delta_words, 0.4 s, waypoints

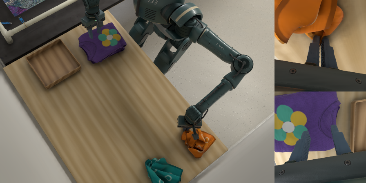R -162 1319 910, 1 98 -18, -73 -12 -67, 40. L 308 1484 465, 1 100 -1, -100 1 4, 5. Base. Camera 2298, 4 91 41, 100 -4 0

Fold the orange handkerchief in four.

R right 0 L left 5 up 53 tipnear 2 cw 9 tipleft 1 close 5 B500500500
